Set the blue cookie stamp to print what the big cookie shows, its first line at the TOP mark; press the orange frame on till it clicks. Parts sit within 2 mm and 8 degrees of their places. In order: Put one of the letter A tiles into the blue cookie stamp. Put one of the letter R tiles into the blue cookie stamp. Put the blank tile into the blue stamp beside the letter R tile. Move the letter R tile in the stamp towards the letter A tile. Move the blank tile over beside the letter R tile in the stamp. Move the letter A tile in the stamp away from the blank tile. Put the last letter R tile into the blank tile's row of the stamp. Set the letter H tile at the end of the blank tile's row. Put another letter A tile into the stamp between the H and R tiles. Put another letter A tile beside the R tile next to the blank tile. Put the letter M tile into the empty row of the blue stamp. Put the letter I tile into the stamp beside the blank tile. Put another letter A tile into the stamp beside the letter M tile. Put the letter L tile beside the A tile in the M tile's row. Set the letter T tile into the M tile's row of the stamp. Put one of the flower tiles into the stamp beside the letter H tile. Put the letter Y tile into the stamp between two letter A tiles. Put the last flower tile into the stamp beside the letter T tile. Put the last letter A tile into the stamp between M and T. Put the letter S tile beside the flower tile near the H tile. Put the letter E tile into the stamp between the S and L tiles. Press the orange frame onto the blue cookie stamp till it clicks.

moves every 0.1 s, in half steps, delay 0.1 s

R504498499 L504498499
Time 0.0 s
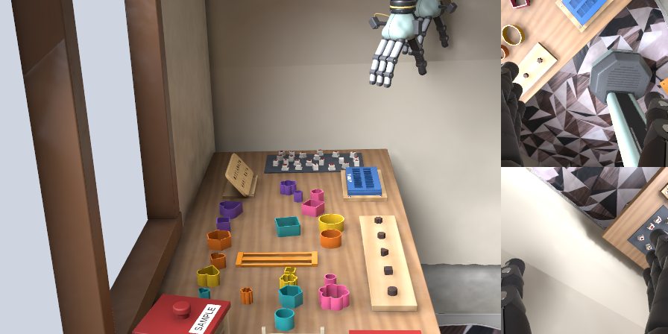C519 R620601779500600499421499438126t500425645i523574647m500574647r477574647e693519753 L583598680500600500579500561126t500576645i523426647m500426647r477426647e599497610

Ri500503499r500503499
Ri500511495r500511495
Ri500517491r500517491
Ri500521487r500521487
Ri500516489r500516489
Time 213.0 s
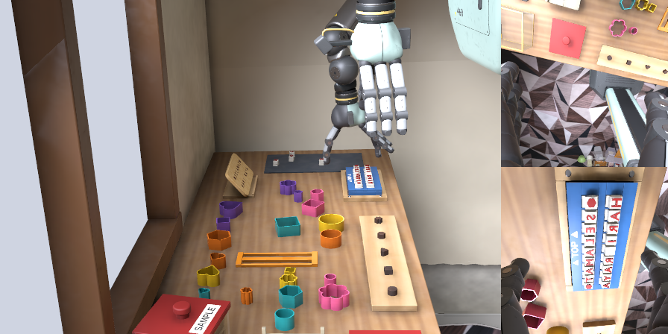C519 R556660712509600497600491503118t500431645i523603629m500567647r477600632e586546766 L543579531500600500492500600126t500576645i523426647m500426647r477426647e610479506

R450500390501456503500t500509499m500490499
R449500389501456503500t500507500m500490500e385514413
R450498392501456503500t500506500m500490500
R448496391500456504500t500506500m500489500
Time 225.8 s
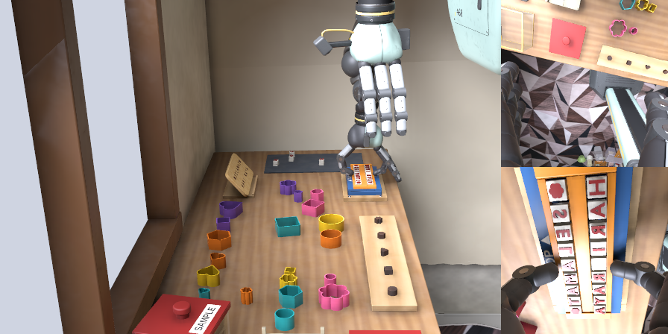C519 R564674710496600501600504492050t500465632i523591638m500532631r477591638e586553765 L543580531500600500492500600126t500576645i523426647m500426647r477426647e610479506

Rt500509496i500499501m500485494r500498501
Rt500510496i500498501r500494503
Rt500511496m500484494r500493504
R503500499
R503504499t500510496i500498501m500485494r500495502
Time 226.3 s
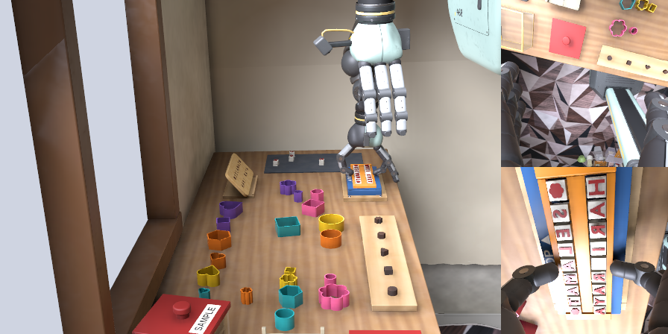C519 R564673710496600501600504492050t500465632i523587641m500532631r477584642e586553766 L543580531500600500492500600126t500576645i523426647m500426647r477426647e610479506

Rt500505499i500499500m500493498r500499500
Rt500500501i500501500m500500501r500503498
Rt500499501m500501501
Rt500499502m500501502
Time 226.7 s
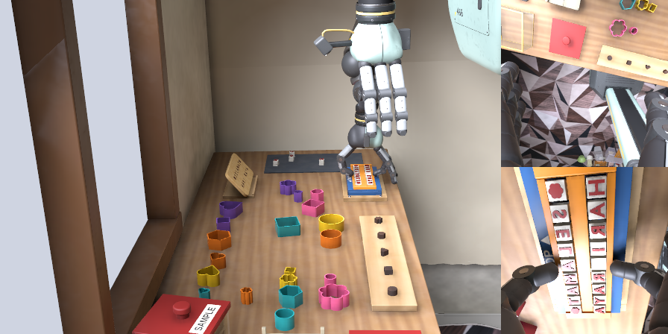C519 R564674710495600501600505492050t500465632i523586641m500532631r477581643e585553765 L543580531500600500492500600126t500576645i523426647m500426647r477426647e610479506

Rt500498502m500502503
Rt500498503i500501499m500502503r500501500
Rt500498502i500499500
Rt500500501
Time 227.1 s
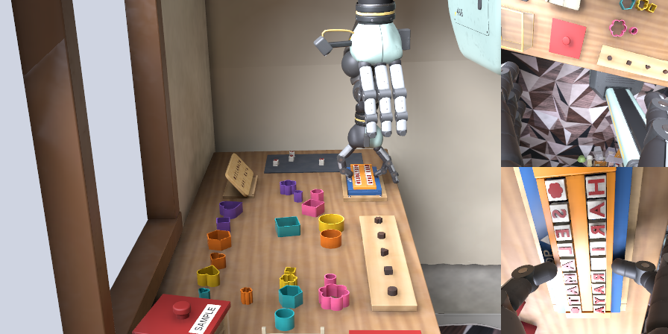C519 R564674710496600501600504492054t500463634i523588641m500534634r477584642e585553765 L543580531500600500492500600126t500576645i523426647m500426647r477426647e610480506

Rt500498502m500503504
Rt500499501i500500499m500501502
R502498501t500497502i500500499m500505506
R502496501t500499500i500510493m500504504r500507496
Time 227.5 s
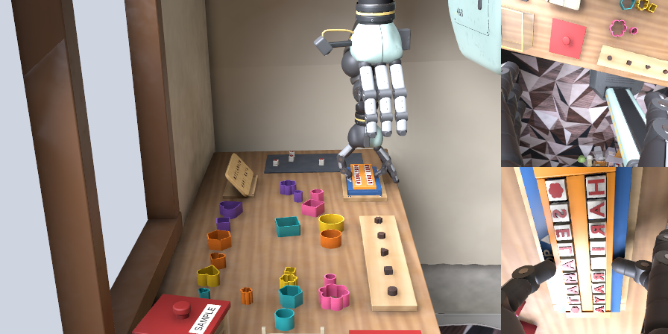C519 R564674710496600501600504492056t500461637i523580645m500535636r477584642e585553765 L543580531500600500492500600126t500576645i523426647m500426647r477426647e610479506

R502492501t500497502m500508507r500510494
R503492499t500499502i500518488m500506504r500512492
R503480499t500497503m500509506r500510493
R502468501t500498503r500508494
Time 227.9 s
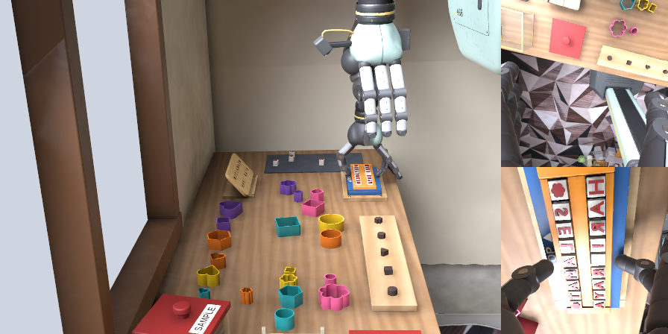C519 R564672710496600501600504492065t500458639i523590639m500541642r477595635e586552766 L543580531500600500492500600126t500576645i523426647m500426647r477426647e610480506

R500448500t500499503i500505496m500502503r500505496
R501432498t500496504i500504497m500502502r500503497
R501426498t500493503i500504497m500504501
R503432499t500490502m500508500
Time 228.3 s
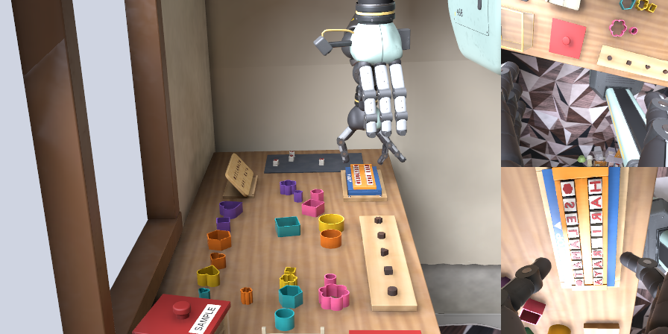C519 R564661710495600501600505492073t500455643i523596635m500546646r477601631e591548768 L543580531500600500492500600126t500576645i523426647m500426647r477426647e610479506

R503446499t500489501i500504496m500510500r500503497
R500456500t500490500m500509500r500503498
R500468500t500493500i500504496
R502480501i500504496r500503497
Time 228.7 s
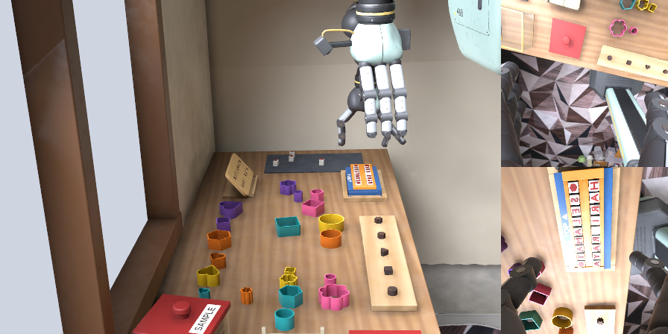C519 R564648710496600501600505492097t500443645i523598633m500557647r477601631e595545770 L543580531500600500492500600126t500576645i523426647m500426647r477426647e610480506

R503490499i500504496
Rr500501499
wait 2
Ri500504496
hold
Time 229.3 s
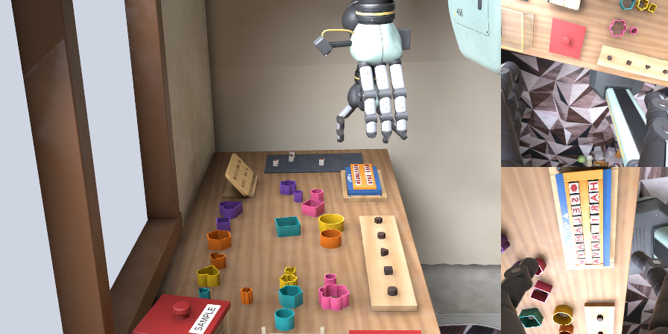C519 R564646710496600501600504492100t500440645i523598634m500558647r477603629e596544770 L543580531500600500492500600126t500576645i523426647m500426647r477426647e610479506

hold
hold
Ri500504496
hold
hold
hold
Ri500504496
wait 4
Ri500504497
hold
hold
Ri500504496
hold
Ri500504497
Ri500503498
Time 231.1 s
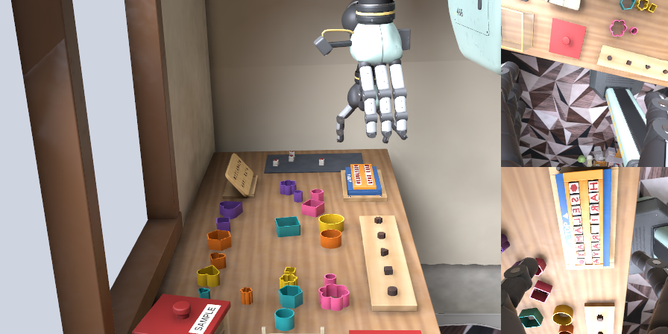C519 R564646710496600501600504492100t500440645i523599632m500558647r477603629e596544770 L543580531500600500492500600126t500576645i523426647m500426647r477426647e610480506

Ri500503497
hold
Ri500502498
done
